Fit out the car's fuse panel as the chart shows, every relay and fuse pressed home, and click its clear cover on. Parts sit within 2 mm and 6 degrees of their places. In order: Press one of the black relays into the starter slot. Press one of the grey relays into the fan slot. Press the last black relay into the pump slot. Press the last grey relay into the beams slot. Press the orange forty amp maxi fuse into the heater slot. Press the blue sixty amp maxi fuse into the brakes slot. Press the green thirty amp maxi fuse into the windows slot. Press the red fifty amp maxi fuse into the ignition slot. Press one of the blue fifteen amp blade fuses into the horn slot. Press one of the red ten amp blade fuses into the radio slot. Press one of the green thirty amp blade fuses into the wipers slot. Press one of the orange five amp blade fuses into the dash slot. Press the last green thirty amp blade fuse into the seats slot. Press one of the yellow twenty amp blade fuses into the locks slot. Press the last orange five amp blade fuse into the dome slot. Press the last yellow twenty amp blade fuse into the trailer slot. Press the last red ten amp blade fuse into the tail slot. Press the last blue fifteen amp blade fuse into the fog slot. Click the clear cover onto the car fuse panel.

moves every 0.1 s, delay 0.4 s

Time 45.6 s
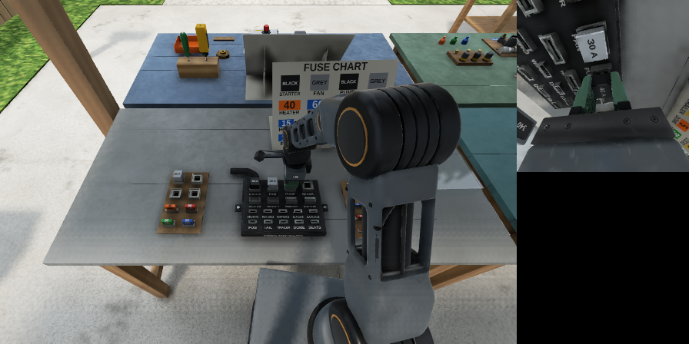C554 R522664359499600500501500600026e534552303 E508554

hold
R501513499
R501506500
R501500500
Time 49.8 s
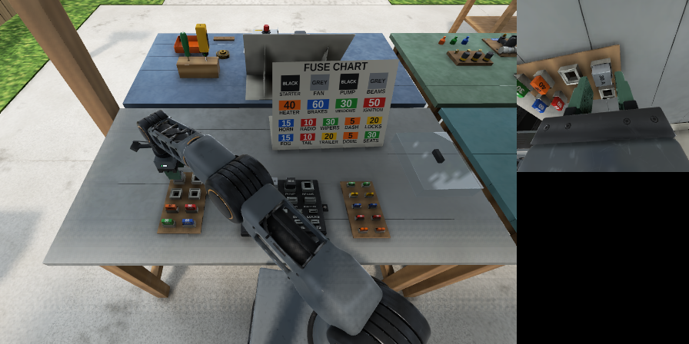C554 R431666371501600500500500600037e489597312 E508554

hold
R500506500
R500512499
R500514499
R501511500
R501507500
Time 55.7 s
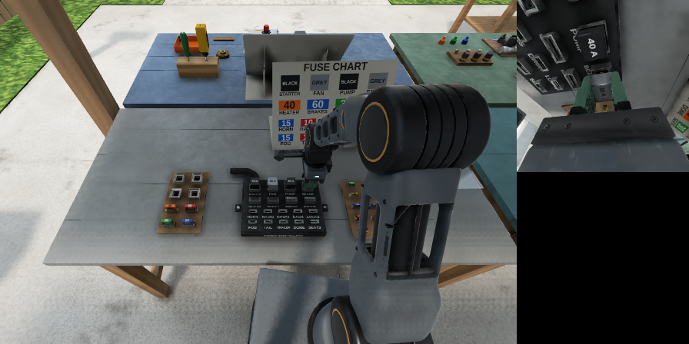C554 R536663359500600500501500600026e540551302 E508554

R500519499
R500516499
R500513499
R500507500
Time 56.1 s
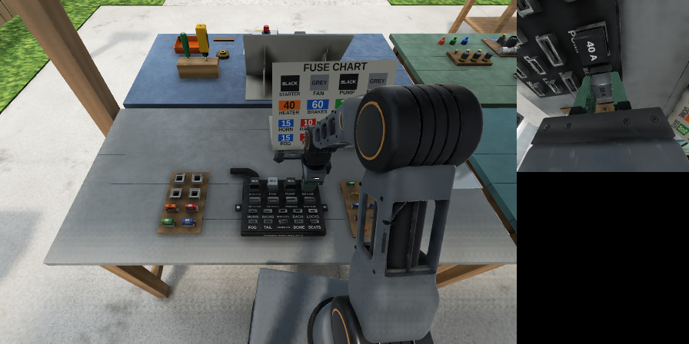C554 R536666360500600500501500600026e540552304 E508554

R500500500
R500498500
hold
hold
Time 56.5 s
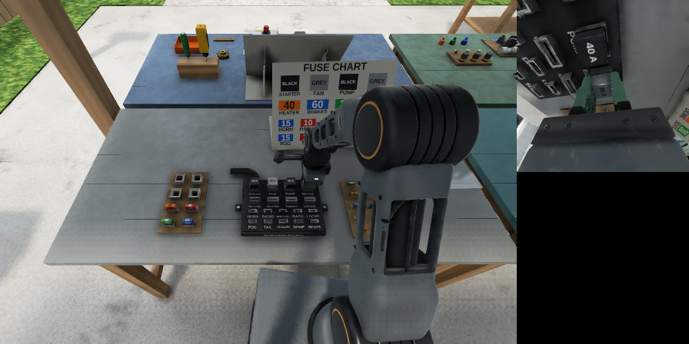C554 R536666360500600500501500600026e540552305 E508554

R500498500500500500511
hold
hold
hold
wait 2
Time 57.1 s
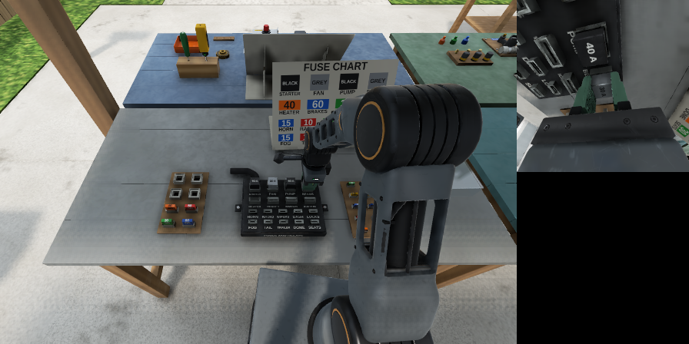C554 R536666359500600500501500600026e540552303 E508554

R500498500
R500494500
R499490499
R498487499
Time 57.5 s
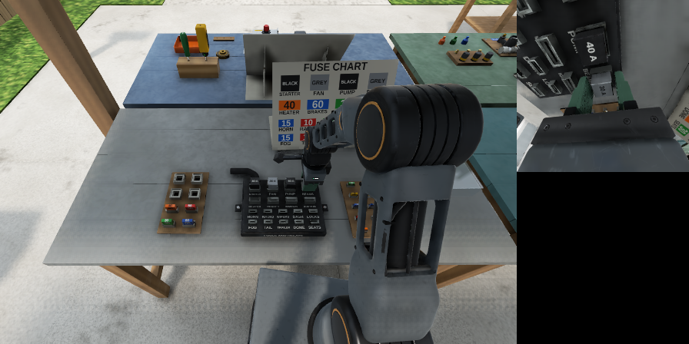C554 R536665360500600500501500600037e540552303 E508554

R492488498500500500481
R482491497
R469496495
R457499493
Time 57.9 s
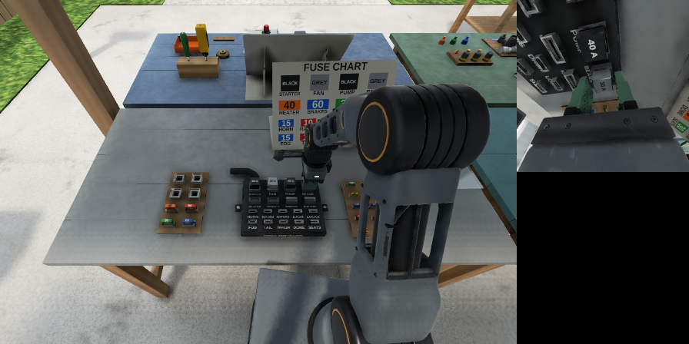C554 R536662359500600500501500600037e540551302 E508554

R449500491
R445500491
R445500491
R445500490
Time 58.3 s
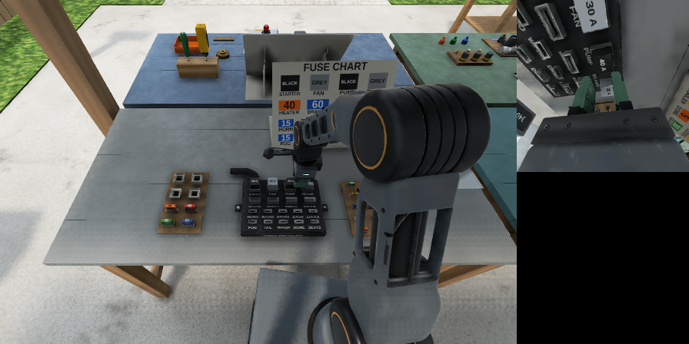C554 R527659358500600500501500600025e537549299 E508554

R445500490
R445501491
R445500491
R445500491
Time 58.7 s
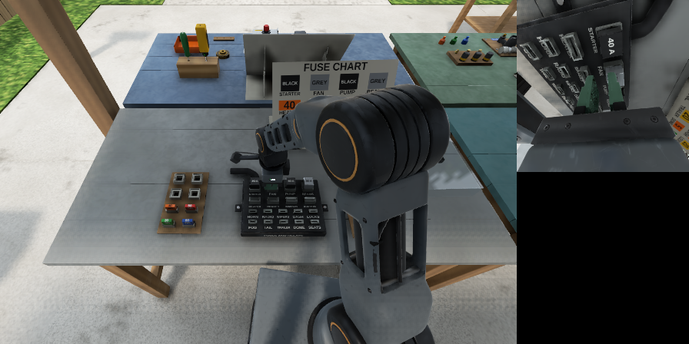C554 R504659354501600500501500600018e528550298 E508554

R445500491
R446500491
R446501491
R446502491
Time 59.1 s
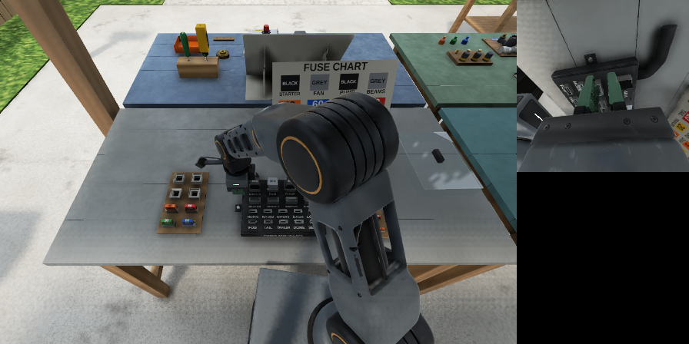C554 R481659350501600500501500600018e518553297 E508554

R445505491
R447510491
R452513492
R461513493
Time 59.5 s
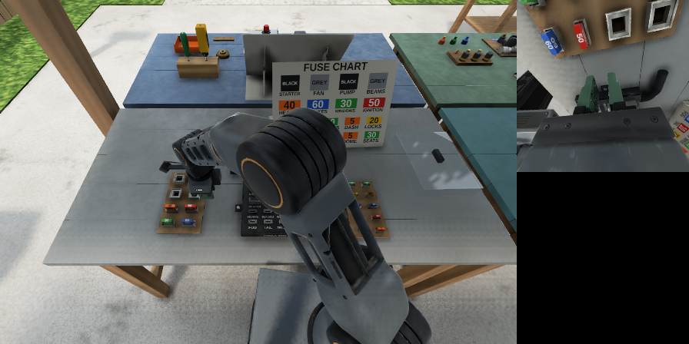C554 R457659346501600500501500600018e506558297 E508554

R474510496
R487506498500499501500
R495503500
hold
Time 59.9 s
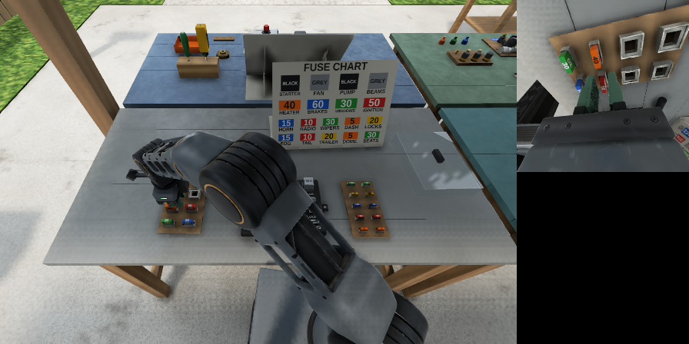C554 R438663343501600500501500600018e494568297 E508554

R500500500
hold
hold
hold
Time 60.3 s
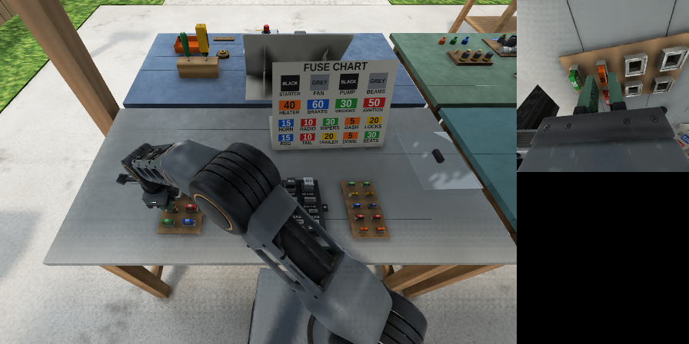C554 R431666342500600500500500600018e490574298 E508554

R500506500
R501512500
R501514500
R500512500
R500507500
R500504500
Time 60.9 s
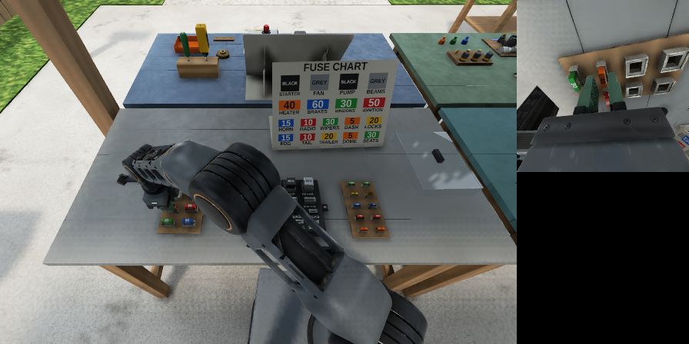C554 R431668341500600500500500600018e489574298 E508554

hold
hold
R500499500500500500481
hold
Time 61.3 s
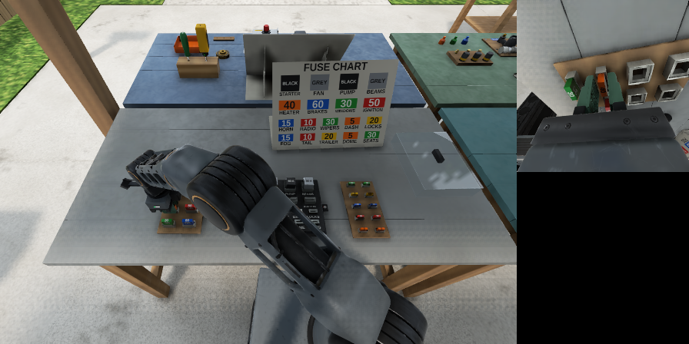C554 R431672341500600500500500600018e488576299 E508554

hold
hold
hold
hold
hold
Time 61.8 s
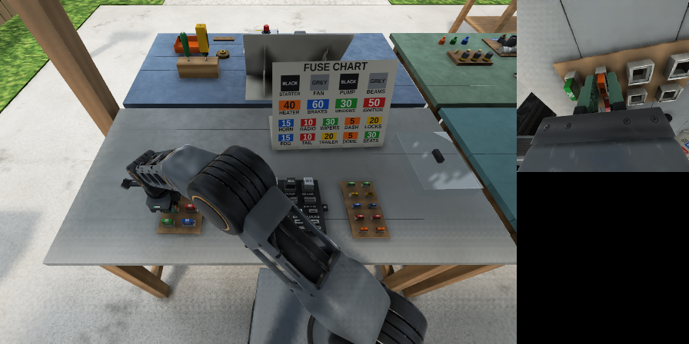C554 R431672341500600500500500600017e488576299 E508554

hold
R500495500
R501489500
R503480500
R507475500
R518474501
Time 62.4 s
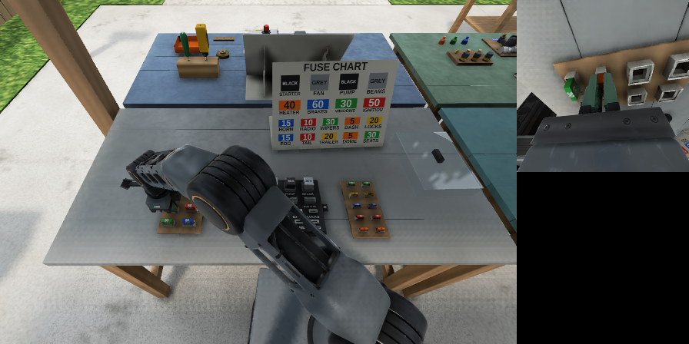C554 R431672341500600500500500600007e488576299 E508554

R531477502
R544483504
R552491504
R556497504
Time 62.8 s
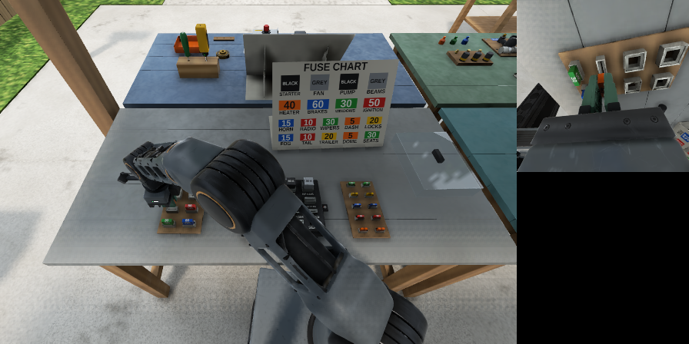C554 R433663342500600500500500600009e491572297 E508554

R556499504
R556500504
R557500504
R556501504
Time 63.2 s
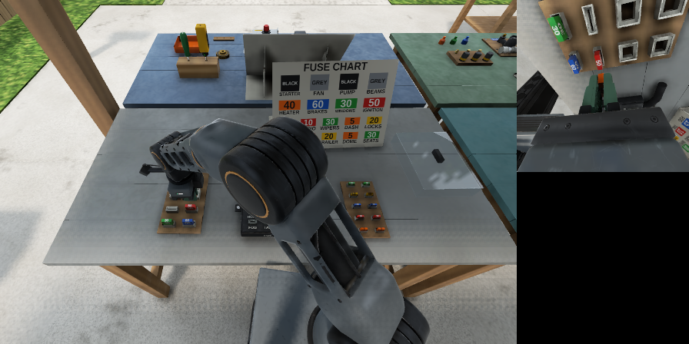C554 R452657343500600500500500600007e502560295 E508554

R553503505
R545504504
R535505503
R521504502
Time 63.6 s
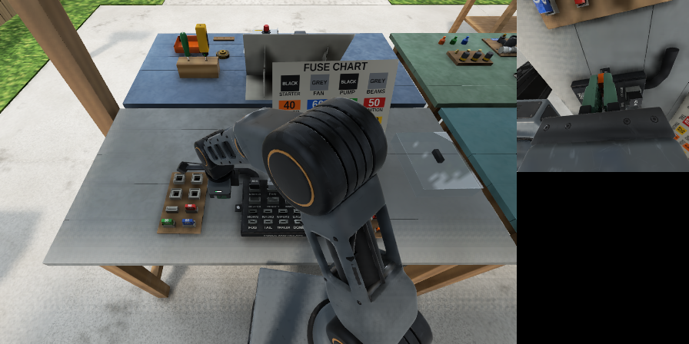C554 R476657345499600500500500600007e514552294 E508554

R509502501
hold
R500500500500501500500
hold
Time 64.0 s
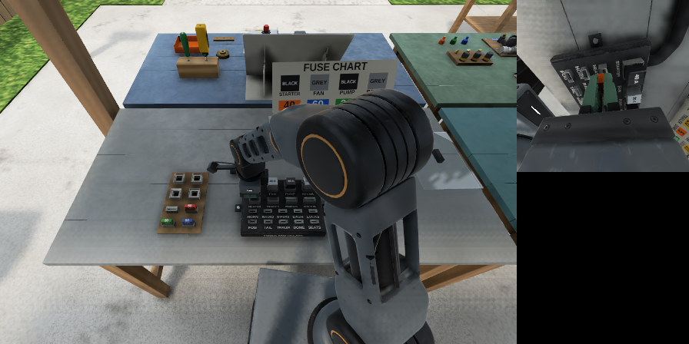C554 R493659346500600500500500600007e522549294 E508554

hold
hold
R501502500
R502505500
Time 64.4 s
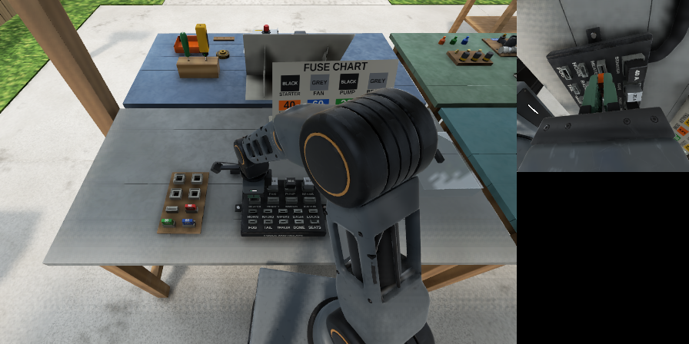C554 R494659346500600500500500600007e523549294 E508554

R501505500
R500504500
R500505499
R501508499
R500510500
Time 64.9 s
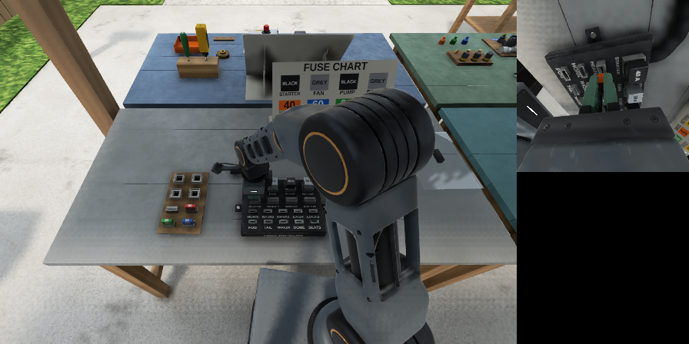C554 R495661346500600500500500600007e523549294 E508554

R500511500
R500511500
R501513500
R501515500
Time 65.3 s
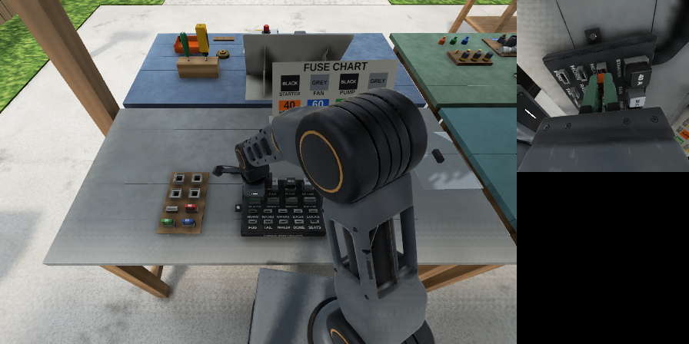C554 R495663346500600500500500600007e522550296 E508554

R501516499
hold
R500513499
R500506500
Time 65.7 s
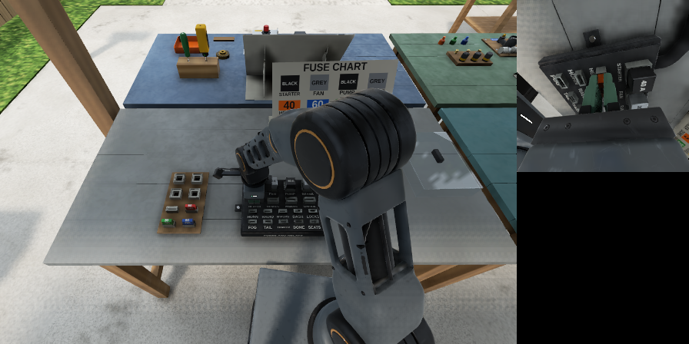C554 R495666346500600500500500600007e521552298 E508554

R500500500
R500498500
hold
hold
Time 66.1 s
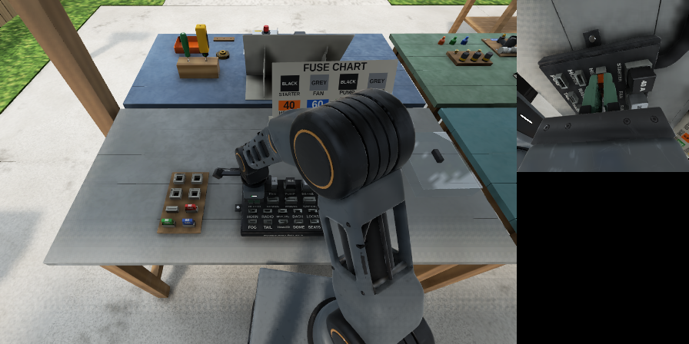C554 R494666346500600500500500600007e521552298 E508554

R500498500500501500511
hold
hold
hold
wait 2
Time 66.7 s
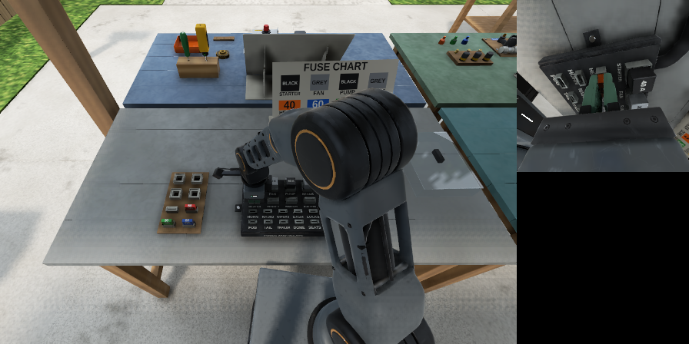C554 R495666346500600500501500600007e521551297 E508554

R501498500
R501493499
R499488499
R496484499
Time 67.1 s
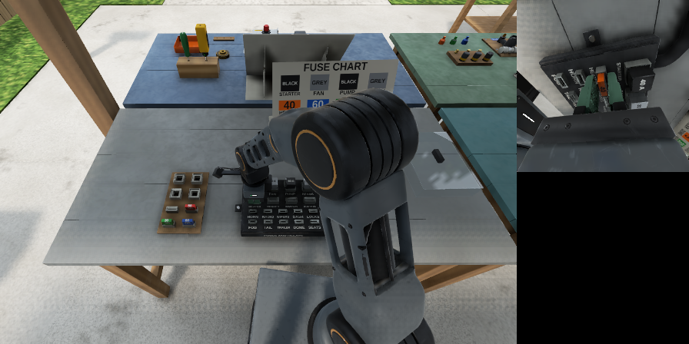C554 R495665346500600500501500600018e521551297 E508554

R489485497
R478489492
R465495488
R455498485500499500500
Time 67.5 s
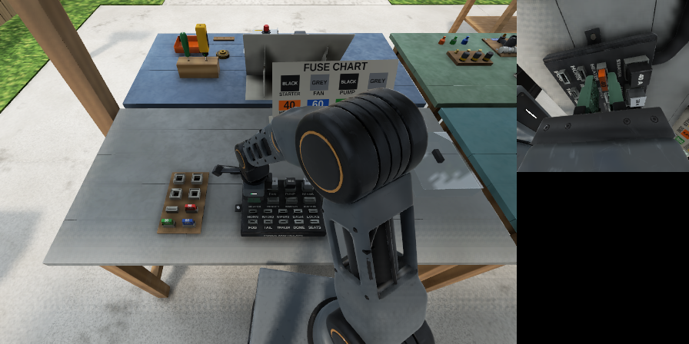C554 R494662346500600500501500600018e522550295 E508554

R449501483
R447503482
R447508481
R447514482
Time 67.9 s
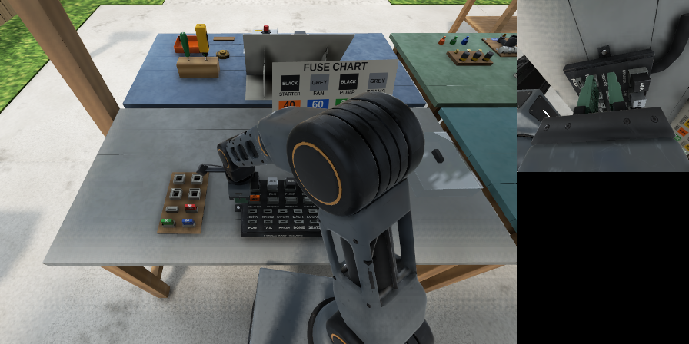C554 R483658342500600500501500600018e520549292 E508554

R452516484
R461515487
R474511491
R487507496
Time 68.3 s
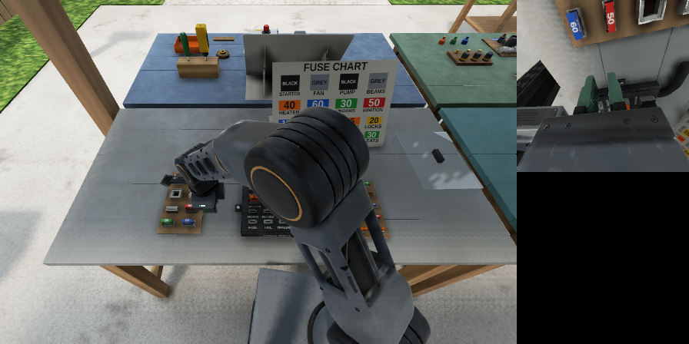C554 R461660334501600500500500600018e509553291 E508554

R495503499
hold
hold
R501500500
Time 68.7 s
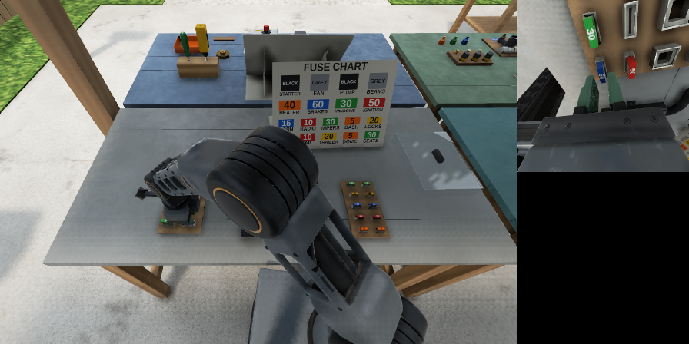C554 R447665330501600500500500600018e499560291 E508554

hold
hold
hold
R501506500
R501512500
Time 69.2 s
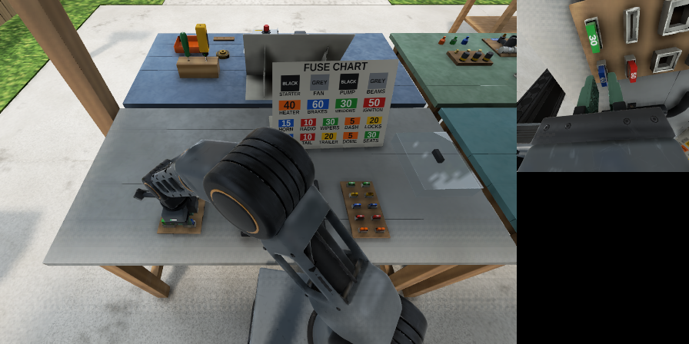C554 R446666329500600500500500600018e498561291 E508554

R501514500
R500511501
R500507500
R500504500
hold
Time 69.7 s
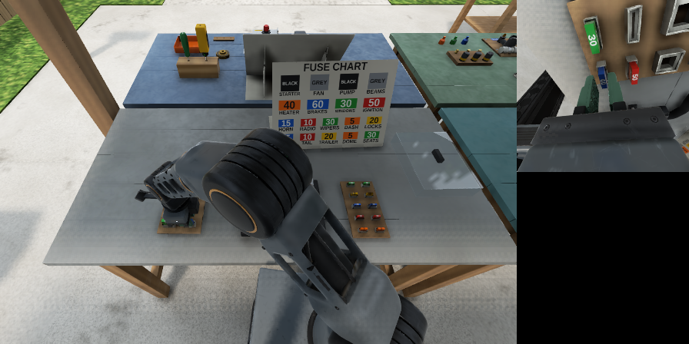C554 R446668329500600500500500600018e497562292 E508554

hold
R500500500500500500481
hold
hold
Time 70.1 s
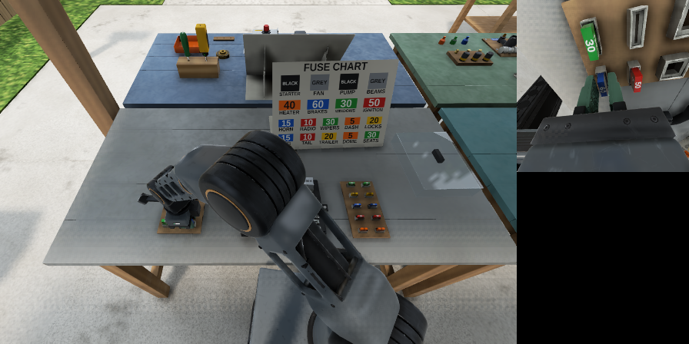C554 R446672329500600500500500600018e496563293 E508554

hold
hold
hold
hold
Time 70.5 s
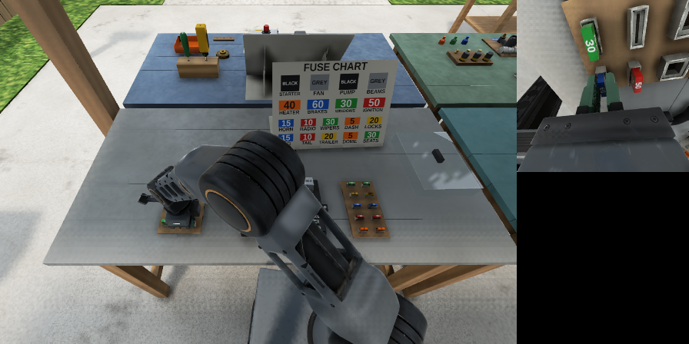C554 R446672329500600500500500600013e496564293 E508554

hold
R500494500
R501488500
R503479501
R507474502
R516470504
R528470507
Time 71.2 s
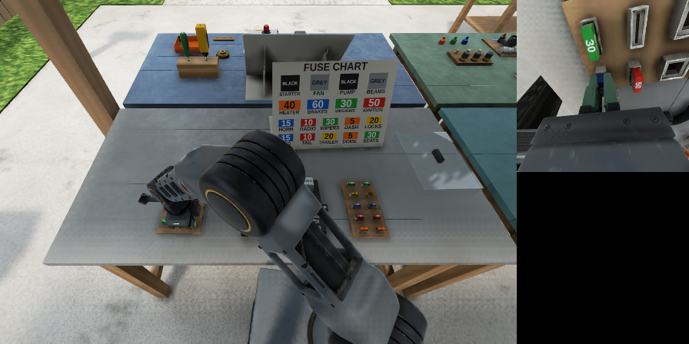C554 R446671329500600500500500600007e496563293 E508554

R540475510
R547481512
R550490513
R551496514
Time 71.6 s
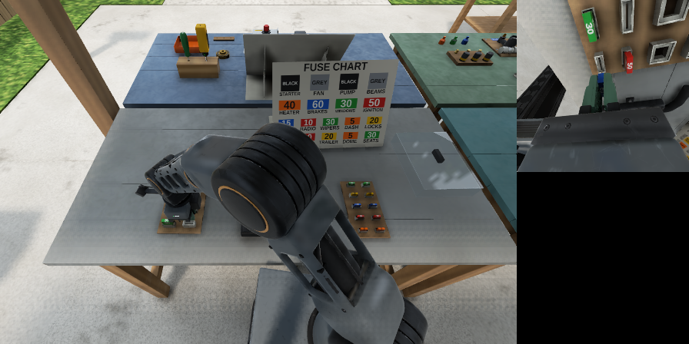C554 R450661330500600500500500600007e502557290 E508554

R551500514
R550501513
R551502513
R551503514
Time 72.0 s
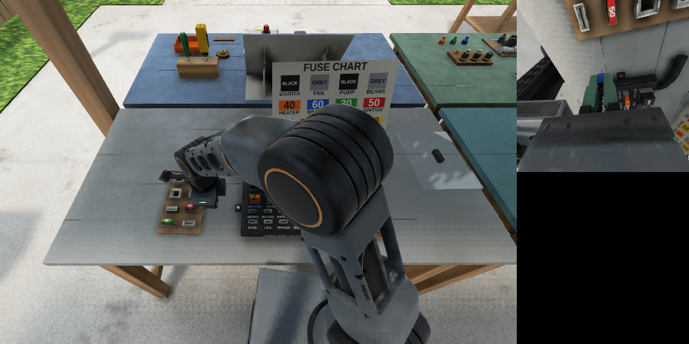C554 R468653335499600500500500600007e514549288 E508554

R548508513
R542513511
R531515508
R519513505
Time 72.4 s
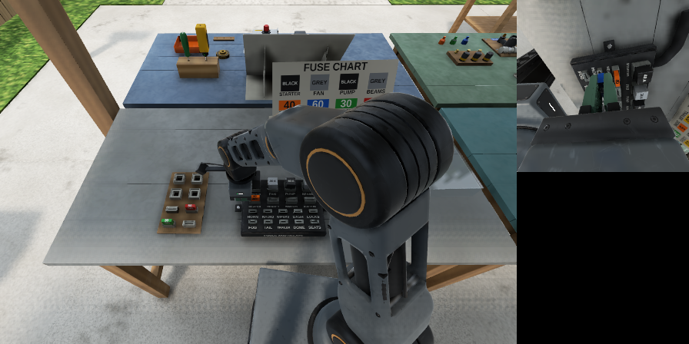C554 R487653340499600500500500600007e524546288 E508554

R508508503
R502504501
hold
R500500500
